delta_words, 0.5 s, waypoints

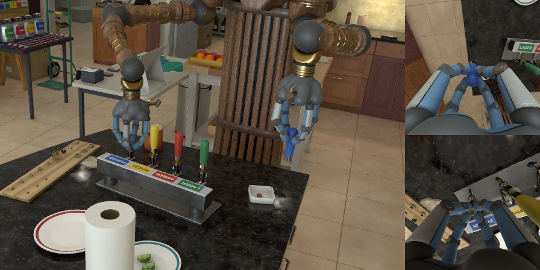R -205 715 1518, 0 100 0, -15 0 -99, 14, tips 0 -17 178, 17 0 179, 0 17 179, -17 0 179. L 296 500 1196, 0 100 0, -94 0 -34, 22, tips 0 21 178, 20 0 179, 0 -21 179, -22 0 178. Base. Camera 860, 3 40 92, 100 -8 0

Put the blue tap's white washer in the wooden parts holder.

R left 8 up 49 away 5 cw 4 close 14t500507495i488500494m500489494r512500494 L right 0 close 15t498489495i485501492m498517491r519500490 B500500500
